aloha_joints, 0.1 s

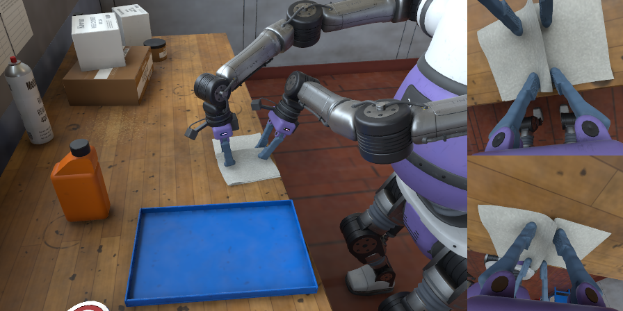R joints 82 3 -109 37 -74 80 30, 603 -104 19, -17 -1 -99, 5 -100 0, 32. L joints 72 -8 -98 73 -133 79 92, 503 -111 20, 45 2 -89, 6 -100 0, 20. Torso joints 233. Camera 709 722 645, -12 -79 -60, -99 15 0
[1.259, -0.142, -1.718, 1.274, -2.316, 1.383, 1.609, 0.20, 1.434, 0.050, -1.907, 0.653, -1.287, 1.402, 0.519, 0.32, 0.233]

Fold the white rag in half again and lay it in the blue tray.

[1.250, -0.144, -1.723, 1.257, -2.313, 1.370, 1.601, 0.12, 1.416, 0.033, -1.907, 0.611, -1.284, 1.406, 0.496, 0.26, 0.232]
